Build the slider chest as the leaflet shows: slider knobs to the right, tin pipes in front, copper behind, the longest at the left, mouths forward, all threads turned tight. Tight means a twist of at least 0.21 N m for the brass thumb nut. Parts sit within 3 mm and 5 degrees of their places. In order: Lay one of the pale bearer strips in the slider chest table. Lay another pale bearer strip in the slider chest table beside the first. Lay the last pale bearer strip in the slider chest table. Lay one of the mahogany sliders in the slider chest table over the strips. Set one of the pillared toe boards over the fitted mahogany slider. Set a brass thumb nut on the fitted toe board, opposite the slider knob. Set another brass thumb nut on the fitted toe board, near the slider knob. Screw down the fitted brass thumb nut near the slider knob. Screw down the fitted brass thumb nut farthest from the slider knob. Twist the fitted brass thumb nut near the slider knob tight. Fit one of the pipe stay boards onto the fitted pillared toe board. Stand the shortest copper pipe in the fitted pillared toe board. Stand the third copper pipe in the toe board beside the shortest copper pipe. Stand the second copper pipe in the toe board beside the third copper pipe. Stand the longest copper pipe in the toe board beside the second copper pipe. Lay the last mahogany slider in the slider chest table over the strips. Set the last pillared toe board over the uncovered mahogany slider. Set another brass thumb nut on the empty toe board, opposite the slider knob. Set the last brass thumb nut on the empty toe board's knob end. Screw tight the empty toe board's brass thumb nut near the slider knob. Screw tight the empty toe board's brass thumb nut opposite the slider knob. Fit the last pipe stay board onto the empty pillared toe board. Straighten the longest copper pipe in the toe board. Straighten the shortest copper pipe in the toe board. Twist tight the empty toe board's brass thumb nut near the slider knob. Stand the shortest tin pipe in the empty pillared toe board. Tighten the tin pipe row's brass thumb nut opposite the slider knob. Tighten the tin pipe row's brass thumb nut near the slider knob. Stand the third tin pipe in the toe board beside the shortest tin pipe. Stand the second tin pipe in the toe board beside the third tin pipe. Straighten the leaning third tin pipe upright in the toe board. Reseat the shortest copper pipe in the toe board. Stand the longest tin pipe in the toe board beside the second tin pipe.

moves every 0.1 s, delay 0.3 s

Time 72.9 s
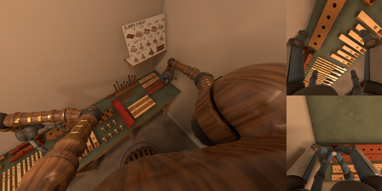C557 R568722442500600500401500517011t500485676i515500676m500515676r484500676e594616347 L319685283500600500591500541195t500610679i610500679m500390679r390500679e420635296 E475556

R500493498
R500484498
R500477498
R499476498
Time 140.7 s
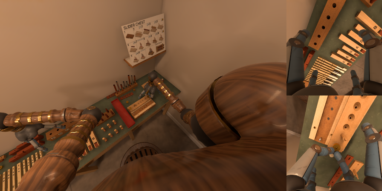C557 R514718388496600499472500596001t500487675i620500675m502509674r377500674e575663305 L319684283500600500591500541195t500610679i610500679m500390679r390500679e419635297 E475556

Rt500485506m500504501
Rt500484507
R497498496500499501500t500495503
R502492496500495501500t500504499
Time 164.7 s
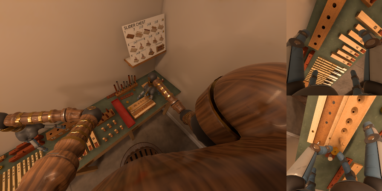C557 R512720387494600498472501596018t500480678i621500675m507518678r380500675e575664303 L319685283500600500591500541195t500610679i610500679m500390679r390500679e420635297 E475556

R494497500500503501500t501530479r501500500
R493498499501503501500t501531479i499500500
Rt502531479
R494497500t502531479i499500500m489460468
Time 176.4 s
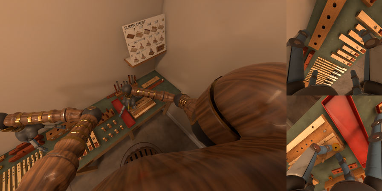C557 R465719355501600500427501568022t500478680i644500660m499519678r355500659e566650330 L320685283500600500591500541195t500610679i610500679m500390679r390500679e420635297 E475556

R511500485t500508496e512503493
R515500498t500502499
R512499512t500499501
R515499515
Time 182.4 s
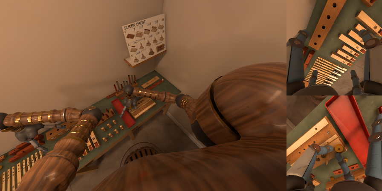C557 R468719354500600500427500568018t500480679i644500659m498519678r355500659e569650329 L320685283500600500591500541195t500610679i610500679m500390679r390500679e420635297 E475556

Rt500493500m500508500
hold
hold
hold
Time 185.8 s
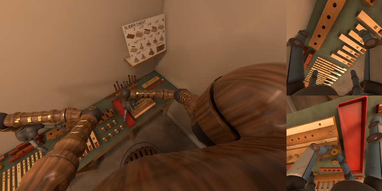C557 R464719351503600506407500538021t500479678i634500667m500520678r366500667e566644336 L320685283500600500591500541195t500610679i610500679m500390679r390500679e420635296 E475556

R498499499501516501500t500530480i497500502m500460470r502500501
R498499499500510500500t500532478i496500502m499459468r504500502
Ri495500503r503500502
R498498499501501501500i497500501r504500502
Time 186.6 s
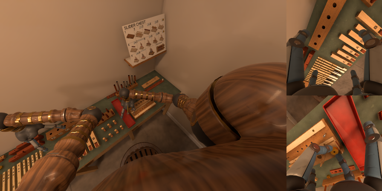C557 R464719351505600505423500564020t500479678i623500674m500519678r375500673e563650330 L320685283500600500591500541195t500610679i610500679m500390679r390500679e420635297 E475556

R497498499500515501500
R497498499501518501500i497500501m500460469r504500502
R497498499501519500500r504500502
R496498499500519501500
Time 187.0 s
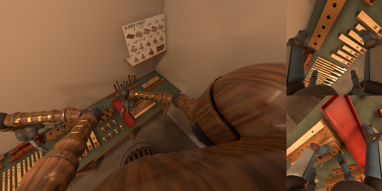C557 R464719351505600505429500570020t500479678i618500676m500518678r380500675e563650330 L320685283500600500591500541195t500610679i610500679m500390679r390500679e420635297 E475556

R496499499501518501500
R496498499501511501500
hold
hold
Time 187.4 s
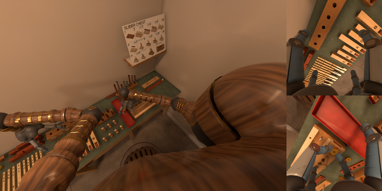C557 R464719351507600503450501587020t500479678i615500677m500518678r383500677e561655325 L320685283500600500591500541195t500610679i610500679m500390679r390500679e420635297 E475556

Rt500525484m499468478r501500500
Rt500509495m500488494
Rt500499500m500501500r499500500
Rt500499500m500501500r499500500
R497499499t500499499m500502499
Rt500500499m500502500
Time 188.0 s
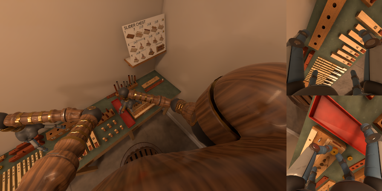C557 R464719351507600503456500590021t500478679i615500677m500519678r385500677e560656323 L319685283500600500591500541195t500610679i610500679m500390679r390500679e420635297 E475556

Rt500499499m500504500
Rt500499499
hold
Rt500500499
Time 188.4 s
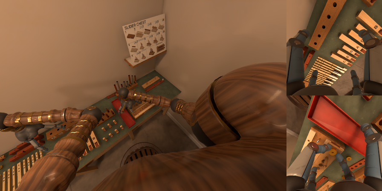C557 R463719351506600503456500590027t500474679i615500677m500521678r383500677e560656323 L320685283500600500591500541195t500610679i610500679m500390679r390500679e421635297 E475556

R501498499
R503495498500497500500
R505492498500493500500
R504494498500488500500t500501500i511500494m500502500r489500494e505491512
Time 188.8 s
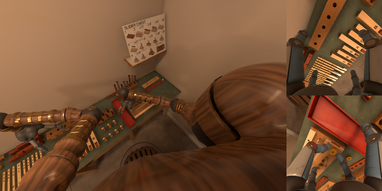C557 R463719351506600503456500590031t500473678i615500677m500524678r383500677e560656323 L320685283500600500591500541195t500610679i610500679m500390679r390500679e420635297 E475556

R502498499500484500500i520500489m500502501r483500490
R500499499500482500500t500500501m500503501r479500487
R500499499500482500500i515500491r484500489
R501499499500482500500i512500491r487500490
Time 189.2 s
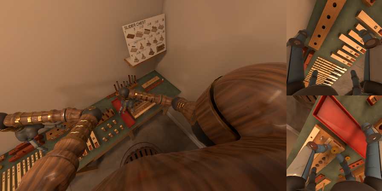C557 R465717351506600504444500583031t500473678i620500674m500524678r379500675e562654325 L320685283500600500591500541195t500610679i610500679m500390679r390500679e420635297 E475556

R501499499500483500500i510500492r492500493
R501499500500483500500i507500494r494500495
R501500500499482500500
R500500499499482500500e502486514
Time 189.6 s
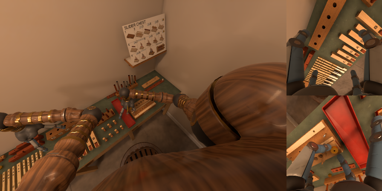C557 R464716351505600506426500567034t500473679i639500664m500526679r360500663e564650330 L320685283500600500591500541195t500610679i610500679m500390679r390500679e421635297 E475556

R500500499500483500500i501500499
R500503499500487500500
R501506499500492500500
R501505499500496501500
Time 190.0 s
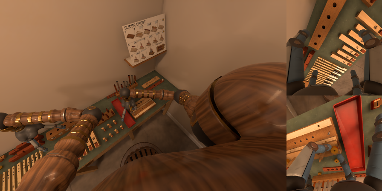C557 R464717351503600506409500541034t500473679i645500658m500527679r354500657e566645335 L320685283500600500591500541195t500610679i610500679m500390679r390500679e420635297 E475556

hold
R500499499500500500500
hold
hold
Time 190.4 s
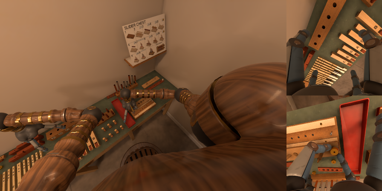C557 R464719351502600507405500531034t500473679i646500658m500527679r354500657e567643337 L320685283500600500591500541195t500610679i610500679m500390679r390500679e421635297 E475556

Rt500503500m500497500
R501500500t500505500m500495500
Rt500505500
Rt500506500m500495500
Rt500501500m500495500
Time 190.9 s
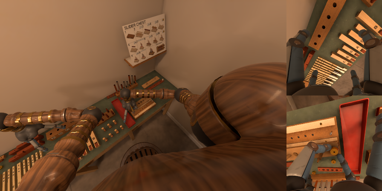C557 R464719351502600507405500531033t500474679i646500657m500526679r354500657e567643337 L320685283500600500591500541195t500610679i610500679m500390679r390500679e421635297 E475556

Rt500502499m500499499
Rt500513492i497500503m500482489r503500503
Rt500525484i493500506m500467477r507500506
Rt500532478i492500506m500457467r507500506
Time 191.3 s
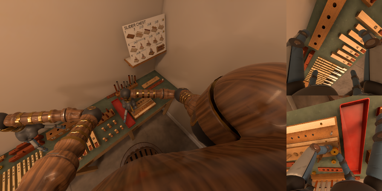C557 R464719351502600507405500531024t500478680i646500657m500522680r354500657e567643337 L320685283500600500591500541195t500610679i610500679m500390679r390500679e420635297 E475556

Ri492500506r508500506
Ri492500506m500459468r508500506
Ri492500505r508500506
Ri492500505m502460469r508500505
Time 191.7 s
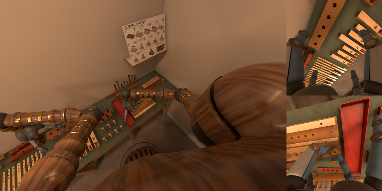C557 R465719351502600507405500531019t500480678i639500663m500519678r360500663e567643337 L320685283500600500591500541195t500610679i610500679m500390679r390500679e420635296 E475556

Ri492500505m511468476r508500505
R498500495500501500500i492500505r508500505
R497500495499507500500i492500505m511468475r508500505
R495502494499514500500t500521485i491500504m506466472r507500504
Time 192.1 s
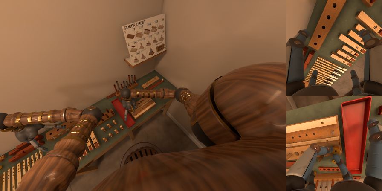C557 R465719352502600507405500531011t500483677i630500669m493513674r368500669e567643337 L320685283500600500591500541195t500610679i610500679m500390679r390500679e420635296 E475556

R495502494499517501500t500521485i492500504r504500502
R494502493499517501500
R494502493499517501500r502500500
R493502493500516502500
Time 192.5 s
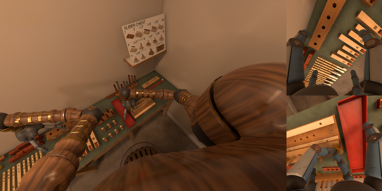C557 R465718352504600507410501544006t500488674i619500675m496513675r379500675e566645336 L320685283500600500591500541195t500610679i610500679m500390679r390500679e420635296 E475556

R493502493500510502500r503500501
Rr503500501
hold
hold
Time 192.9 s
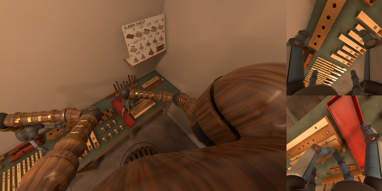C557 R465718353506600506421501562006t500487674i616500677m498513675r381500676e563649331 L319685283500600500591500541195t500610679i610500679m500390679r390500679e420635296 E475556

R492502492499504502500
R491502491499508502500e495506495
R490502491499510503500e495507494
R490502490499509503500
R489502490500506503500
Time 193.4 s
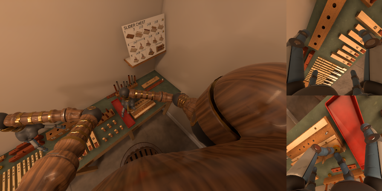C557 R465718353507600506424501565006t500487674i616500677m499513675r384500677e563650331 L319685283500600500591500541195t500610679i610500679m500390679r390500679e420635296 E475556

hold
R489502491499501503500
hold
Rt500522484m501468473
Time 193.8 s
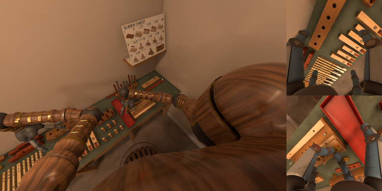C557 R465718352508600506432501574006t500487675i616500677m499512675r384500677e561651330 L319684283500600500591500541195t500610679i610500679m500390679r390500679e419635296 E475556

Rt500515490i508500496m501477482r492500497
Rt500499499i517500491m501497496r480500489
Rt500488504i522500487m501513504r473500483
Rt500487504i520500487m501516505r478500485
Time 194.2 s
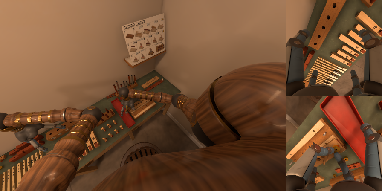C557 R465718353508600505433501574006t500487675i616500677m499512675r384500677e561651330 L319684283500600500591500541195t500610679i610500679m500390679r390500679e419635296 E475556

Rt500487504i515500489m501517506r487500490
Rt500487505i509500492m500508502
Rt500490504m500502500
Rt500499501i503500497m500499500
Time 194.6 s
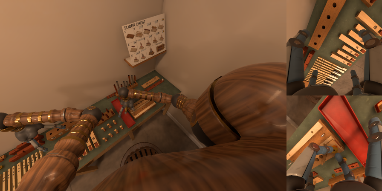C557 R463717352507600505432501574015t500482675i634500667m500516675r362500665e561651330 L319684283500600500591500541195t500610679i610500679m500390679r390500679e419635296 E475556

R505495499500497501500t500504499i503500497
R506492498500493500500i503500497
R504493499500488500500i503500497
R501497499500484500500i503500497
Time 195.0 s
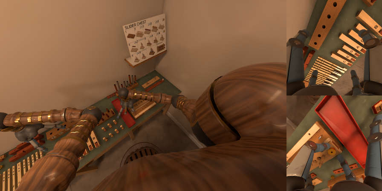C557 R463719351506600505433500574040t500468680i642500661m500527679r354500658e562652329 L320685283500600500591500541195t500610679i610500679m500390679r390500679e421635297 E475556

R501499500500482500500t500501500i503500497
R501500499500482500500i503500497
R501500499500483500500i503500497
R501500499500483500500i503500497
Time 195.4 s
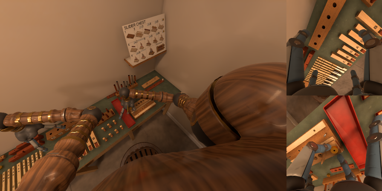C557 R464716351504600506421500562035t500472679i640500662m500527679r354500658e565649332 L320685283500600500591500541195t500610679i610500679m500390679r390500679e420635297 E475556

R500503499500487500500e501490510
R500507499500492500500
R500505500500496500500
Ri506500495
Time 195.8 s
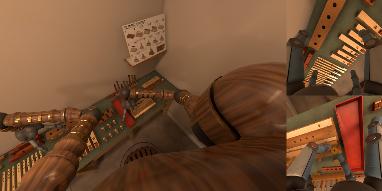C557 R464717351503600507408500538034t500473679i638500665m500527679r354500658e566645336 L320685283500600500591500541195t500610679i610500679m500390679r390500679e420635297 E475556

hold
hold
Rt500505500i508500493m500495500
hold
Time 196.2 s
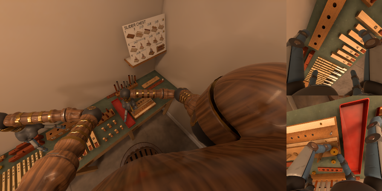C557 R464719351502600507405500531034t500473679i637500665m500527679r354500658e566643338 L320685283500600500591500541195t500610679i610500679m500390679r390500679e421635297 E475556

Rt500506500m500495500
Rt500506500m500494500
Rt500500499m500495500
Rm500497500
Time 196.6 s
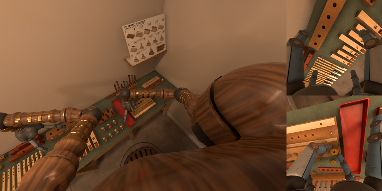C557 R464719351502600507405500531030t500476679i641500662m500525679r354500658e566643338 L320685283500600500591500541195t500610679i610500679m500390679r390500679e420635297 E475556

Rt500514493i500500499m500483490r502500501
R501500499t500527485i497500503m500468477r505500504
Rt500534478i493500506m500457465r508500506
Ri492500506r508500506
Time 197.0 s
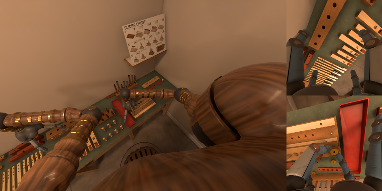C557 R464719351502600507405500531024t500477679i644500659m500520680r354500658e566643338 L320685283500600500591500541195t500610679i610500679m500390679r390500679e420635297 E475556

R499499499500503501500i492500506r508500506
R496499499500509501500i493500505r508500506
R494500499500514500500i493500505r508500505
R492500499500516500500i494500504r508500505
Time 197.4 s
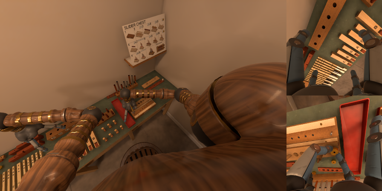C557 R464719351502600507405500531019t500481678i638500665m500519679r362500663e567643337 L320685283500600500591500541195t500610679i610500679m500390679r390500679e420635297 E475556

R492499499500517501500m496459467r508500505
R492500498501517501500i499500500m496460467r508500505
R493500498501514501500t500534477i499500500r509500505
Ri498500501m494461468
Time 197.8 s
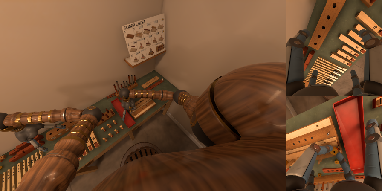C557 R463719351504600506412501547018t500479679i629500671m504517678r371500670e563646335 L319684283500600500591500541195t500610679i610500679m500390679r390500679e420635297 E475556

Ri495500503r505500502
Ri494500503r504500501
hold
R491499496
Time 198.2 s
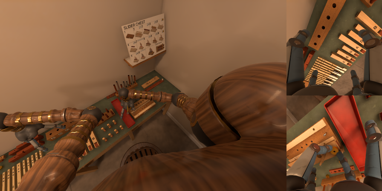C557 R463719352506600505422502562018t500478679i626500672m508516677r380500675e561649332 L319684284500600500591500541195t500610679i610500679m500390679r390500679e420635297 E475556

R490499495i497500501
R490500494
R490500493i496500501m492463470
hold
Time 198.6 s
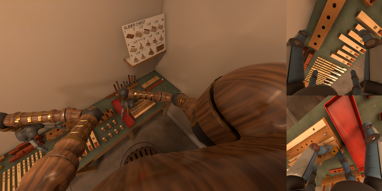C557 R463719352507600506422502562018t500478680i620500675m508516676r385500677e561649332 L319684283500600500591500541195t500610679i610500679m500390679r390500679e419635297 E475556

hold
hold
Rt500520490m497481488
Rt500501500m501500500
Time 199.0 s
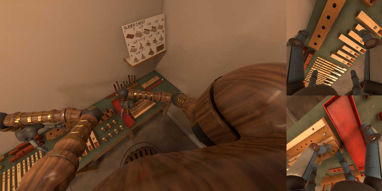C557 R463719351506600506422501562017t500476681i616500677m506512674r385500677e561649332 L319684283500600500591500541195t500610679i610500679m500390679r390500679e419635297 E475556

Rt500499500m501501500
Rm502503501
R498501499500501501500t500500499m501505501
Rt500500499i502500499m500505501r498500499
Rt500499497i513500494m498509502r487500494
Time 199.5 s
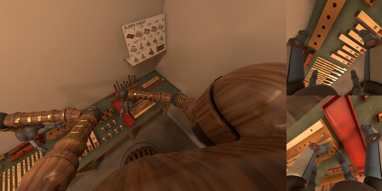C557 R461719350505600506422501562018t500473682i616500677m505511673r385500677e561650332 L319685283500600500591500541195t500610679i610500679m500390679r390500679e420635297 E475556

Rt500500497i520500489m496509503r483500491
Rt500501497m495508503r479500488
Rt500502498i516500489m496506502r482500488
R504498500i512500491m498504502r487500490
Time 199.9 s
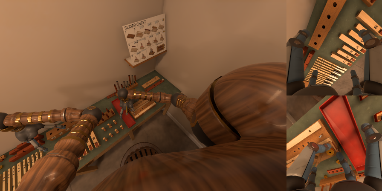C557 R461719350505600505422500563024t500472681i617500676m506516675r384500676e561650331 L320685283500600500591500541195t500610679i610500679m500390679r390500679e421635297 E475556

R510498501500497500500t500503499i509500493r493500494
R511499501i505500496
Rt500501501r495500496
R501499499500499500500i501500499
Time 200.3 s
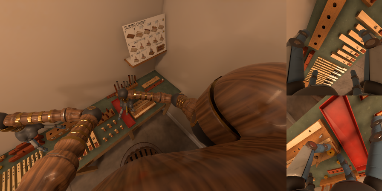C557 R462719350504600505422500563034t500472678i640500662m501525678r358500661e562650331 L320685283500600500591500541195t500610679i610500679m500390679r390500679e421635297 E475556

Rr498500498
hold
Rt500504500i502500498m499495500
hold
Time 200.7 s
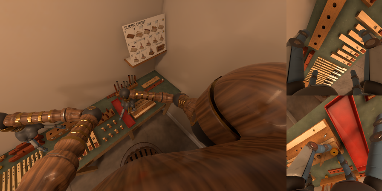C557 R464719351504600506420500560033t500474678i646500658m501527679r355500658e564650331 L320685283500600500591500541195t500610679i610500679m500390679r390500679e420635297 E475556

Rt500504500m500495500
Rm500494500
Rt500499500m500494500
Rt500506497i502500498m500490495r501500501
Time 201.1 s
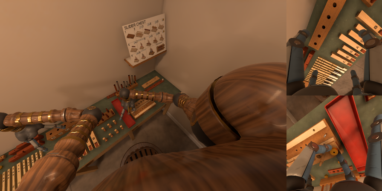C557 R464719351504600506420500560030t500475679i643500660m500525679r354500657e565650331 L320685283500600500591500541195t500610679i610500679m500390679r390500679e421635297 E475556

Rt500519490i499500500m500474483r506500505
Rt500529481i496500504m500461469r507500506
R500499499500501500500t500531479i493500505m500458466r508500506e498498503
R498498498500503500500t500531479i493500505r508500506e496499502
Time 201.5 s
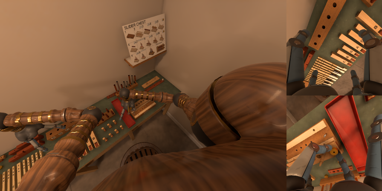C557 R464719351504600506420500560024t500477679i643500660m500520680r354500658e564650331 L320685283500600500591500541195t500610679i610500679m500390679r390500679e421635297 E475556

R496498497500505500500i492500506m498459467r508500506
R495498497500506501500i492500505m497459467r508500505
R495498497500507501500i492500505m496459468r508500505
R495498497501508501500i497500502r508500505
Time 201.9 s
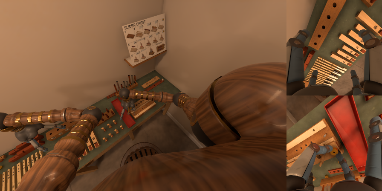C557 R464719350505600505421500561020t500479678i635500667m502519678r363500665e564649331 L320685283500600500591500541195t500610679i610500679m500390679r390500679e420635296 E475556

R499499501501506499500i495500503m495466474r508500505
R501502503t500522484m497467472r509500505
Ri498500501r507500504
R501502503501501501500i498500501r505500502
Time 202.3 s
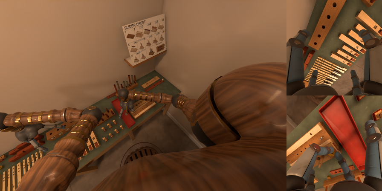C557 R462718349504600505428500569006t500486674i627500672m503511674r372500671e562651330 L320685284500600500591500541195t500610679i610500679m500390679r390500679e421635297 E475556

Rr504500502
hold
Rt500519487i501500499m497471476r499500499
Rt500507495i511500493m497487490r487500493
